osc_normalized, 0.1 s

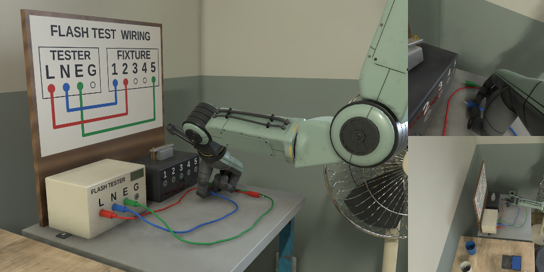R 601 158 880, 26 14 -95, 48 -87 0, 0, tips 22 42 128, 25 67 131, 8 52 78, -14 50 70. Base. Camera -323 498 1234, 93 -32 -20, -33 -94 0

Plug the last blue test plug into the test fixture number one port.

[-0.004, 0.008, 0.073, 0.000, 0.000, 0.013, 1.00, 0.000, 0.000, 0.000, 0.000, 0.000, 0.000, 0.000, 0.000, 0.000, 0.000, 0.004, -0.006, 0.000, 0.000, 0.000]
